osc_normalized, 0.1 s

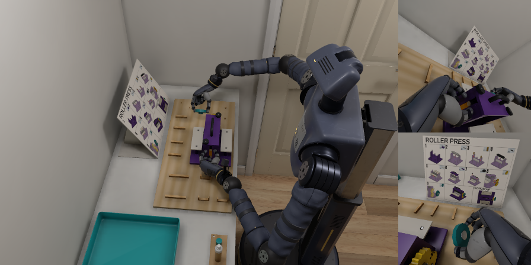R 554 -339 895, -10 53 -84, 99 -3 -14, 32, tips 15 14 124, 14 77 125, 6 44 64, -10 41 57, -21 41 52. L 457 -67 913, 8 -98 -17, -98 -11 17, 15, tips 15 -26 124, 15 -67 125, 6 -44 75, -10 -40 66, -21 -39 59. Base. Camera 293 947 2147, 14 -67 -73, -98 -20 0

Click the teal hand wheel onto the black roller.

[-0.072, -0.027, 0.021, 0.210, 0.021, 0.015, 0.65, 0.000, 0.000, 0.000, 0.000, 0.000, 0.000, 0.000, 0.000, 0.000, 0.001, 0.006, -0.002, -0.002, 0.005, -0.006, 0.000, 0.000, 0.000, 0.000, 0.000, 0.000, 0.69, 0.000, 0.000, 0.000, 0.000, 0.000, 0.000, 0.000, 0.000, 0.000, 0.000, 0.000, 0.000, 0.000, 0.000, 0.000, 0.000, 0.000, 0.000]
